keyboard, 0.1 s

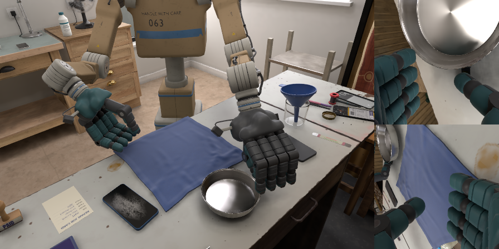R -215 463 663, 70 67 -25, -63 75 23, 36, tips 0 -32 180, 43 30 183, 14 30 183, -14 30 183, -43 30 183. L 176 501 489, 18 82 -54, -26 57 78, 57, tips 0 42 180, 43 -41 184, 14 -41 184, -14 -41 184, -43 -41 184. Camera 550, -3 55 83, 100 6 0

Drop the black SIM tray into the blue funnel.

L> d6 r1 w7 z5 thumb 0 1 0
